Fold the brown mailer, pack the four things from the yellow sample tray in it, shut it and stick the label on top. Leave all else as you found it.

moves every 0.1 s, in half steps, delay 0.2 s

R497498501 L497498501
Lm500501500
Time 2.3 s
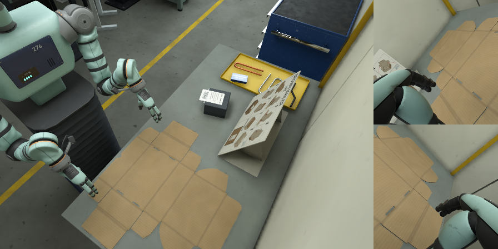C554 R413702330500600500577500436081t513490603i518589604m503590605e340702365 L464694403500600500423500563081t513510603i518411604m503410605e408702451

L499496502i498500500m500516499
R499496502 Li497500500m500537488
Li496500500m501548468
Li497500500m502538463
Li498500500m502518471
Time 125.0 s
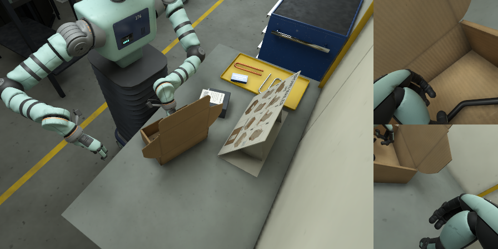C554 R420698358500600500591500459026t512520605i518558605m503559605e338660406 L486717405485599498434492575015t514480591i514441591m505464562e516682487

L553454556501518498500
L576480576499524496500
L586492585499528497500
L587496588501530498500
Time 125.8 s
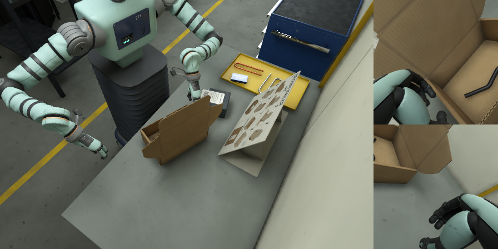C554 R421698358500600500591500459026t512520605i518558605m503559605e338661406 L516706434489599500463496593015t514480591i514441591m505464562e541680522

L580502594501526498500
L580506596501524498500
L580506596499522497500
L578504595499522497500e490466600
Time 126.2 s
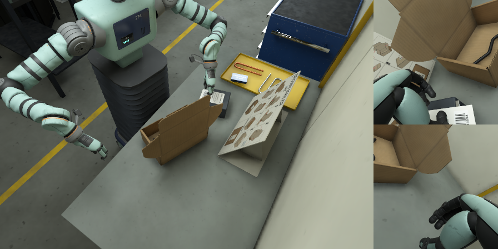C554 R420698358500600500591500459026t512520605i518558605m503559605e338661406 L532706451491600501479497598015t514480591i514441591m505464562e545674548

L576504595499524497500e486466588
L577506593499524497500e483464577
L577506593501524498500e483468564
L579506593501524496500e483476551
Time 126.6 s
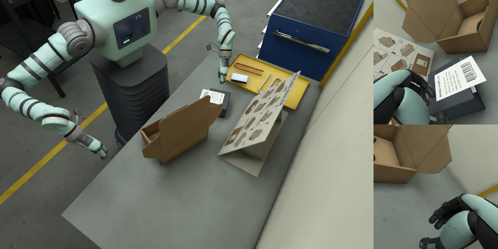C554 R421698358500600500591500459026t512520605i518558605m503559605e338661406 L551708474494600501498499600015t514480591i514441591m505464562e542666569

L577508591499524496500
L577508591499524497500
L579508593501524498500
L579508593501524496500
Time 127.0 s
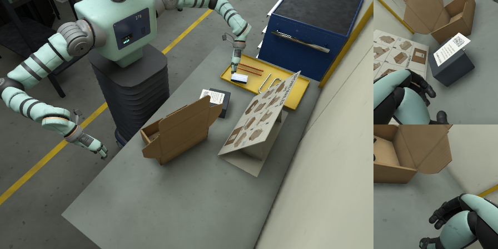C554 R421698358500600500591500459026t512520605i518558605m503559605e338661406 L566710492496600500514500599015t514480591i514441591m505464562e539662578

L577508591499524496500
L575508590501524496500
L573510590501524496500
L568518581501522496500
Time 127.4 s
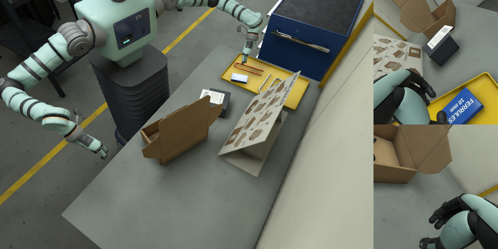C554 R421698358500600500591500459026t512520605i518558605m503559605e338661406 L586712515498600499533501594015t514480591i514441591m505464562e539662578

L544546552503516497500
L518566523
L504546508503504499500
L497516501503502499500
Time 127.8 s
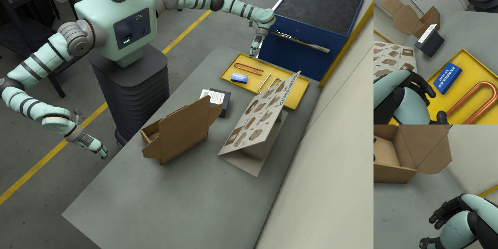C554 R421698358500600500591500459026t512520605i518558605m503559605e338661406 L596719526499600499544502590015t514480591i514441591m505464562e542666569

hold
hold
hold
hold
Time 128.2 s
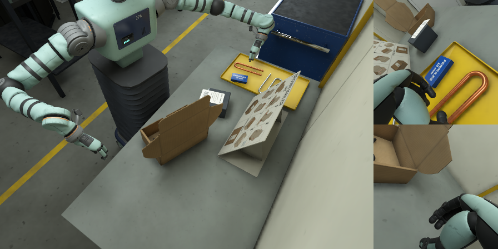C554 R421698358500600500591500459026t512520605i518558605m503559605e338661406 L597723527500600500544500590015t514480591i514441591m505464562e542667569

L498498499
L496498499
hold
L497498501
hold
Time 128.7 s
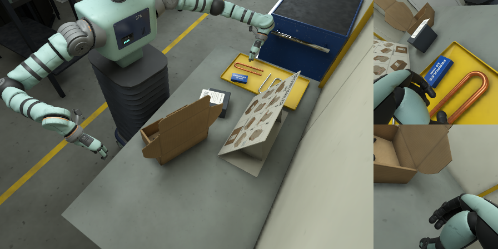C554 R421698358500600500591500459026t512520605i518558605m503559605e338661406 L596723526500600500544500590015t514480591i514441591m505464562e542667569

hold
L497524503
L497548503
L497548503
L497540501
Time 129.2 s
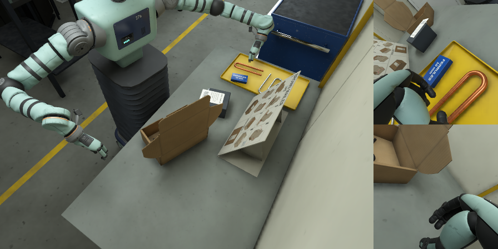C554 R421698358500600500591500459026t512520605i518558605m503559605e338661406 L596729527500600500544500590015t514480591i514441591m505464562e542670567

L497536501
L497530501
L497516501
hold
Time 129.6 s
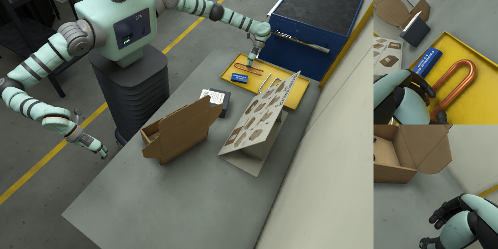C554 R421698358500600500591500459026t512520605i518558605m503559605e338661406 L596738527500600500544501590015t514480591i514441591m505464562e542674562

L499500502
Li500500501
Lt501500500
Lt501497500i500502501
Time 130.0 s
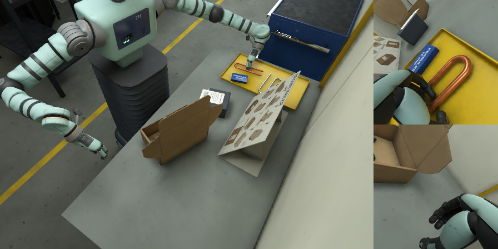C554 R420698358500600500591500459026t512520605i518558605m503559605e338661406 L596738527500600500544500590015t514480591i514441591m505464562e542674562

Lt501495500i501504501
Li500505501
hold
Li500505500
Lt500499500i501505500
